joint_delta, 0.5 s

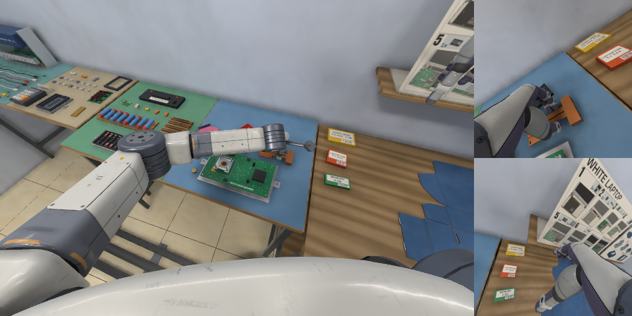R joints 136 82 -100 120 -106 115 -103, 410 -449 367, 0 0 -100, 62 -79 0, 96, tips 15 -12 123, 21 106 124, 4 106 125, -13 107 122, -28 104 102. L joints 69 -4 -92 79 36 -62 71, 522 -215 23, -2 -13 -99, -91 42 -4, 19, tips 15 -28 124, 23 -62 125, 6 -63 125, -11 -43 56, -22 -42 51. Torso joints 682. Base. Head -5 54. Camera 123 -6 564, 59 -5 -81, -9 -100 0

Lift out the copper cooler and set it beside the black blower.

L497500498497497503501513t500507500i500492500m500493500r500500501l500501502 B500500500
